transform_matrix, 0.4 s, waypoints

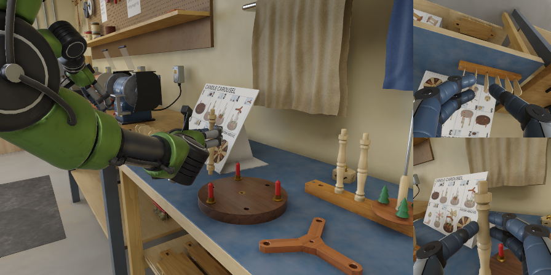R 469 -49 182, 96 27 -1, 27 -96 0, 11, tips 0 -12 145, 12 16 146, -12 16 147. L 358 309 232, 50 3 -87, -1 100 3, 17, tips 0 18 146, 12 -17 146, -12 -17 146. Base. Camera -72 -590 361, 68 69 -24, 71 -70 -3
right matrix: 0.013 0.267 0.964 0.469 -0.001 -0.964 0.267 -0.049 1.000 -0.004 -0.013 0.182; gripper: 0.011; thumb: 0.000 -0.012 0.145; index: 0.012 0.016 0.146; middle: -0.012 0.016 0.147
left matrix: -0.867 -0.006 0.499 0.358 0.010 0.999 0.030 0.309 -0.499 0.031 -0.866 0.232; gripper: 0.017; thumb: 0.000 0.018 0.146; index: 0.012 -0.017 0.146; middle: -0.012 -0.017 0.146
base: 0.000 0.000 0.000

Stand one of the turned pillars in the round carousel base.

right matrix: -0.001 0.271 0.962 0.468 0.001 -0.962 0.271 -0.047 1.000 0.001 0.001 0.155; gripper: 0.000; thumb: 0.000 0.001 0.140; index: 0.012 0.004 0.141; middle: -0.012 0.001 0.141
left matrix: -0.867 -0.006 0.498 0.358 0.010 0.999 0.030 0.309 -0.498 0.032 -0.867 0.232; gripper: 0.018; index: 0.012 -0.017 0.147; middle: -0.012 -0.017 0.147
